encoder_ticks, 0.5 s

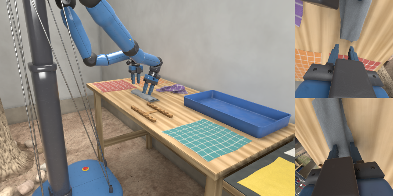R joints -23 42 33 8 -94 -68, 517 7 23, -36 0 -93, 93 0 -36, 39. L joints -10 13 91 0 -104 -80, 507 143 71, -1 0 -100, -100 0 1, 32. Torso joints 736. Base. Camera -263 -1201 478, 52 79 -32, 84 -54 1
1783,2521,2420,2141,980,1276,39,1938,2196,3081,2048,862,1133,32,736,0,0,2048

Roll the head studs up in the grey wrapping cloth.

1773,2436,2577,2130,951,1292,48,1938,2197,3080,2048,862,1133,32,735,0,0,2048
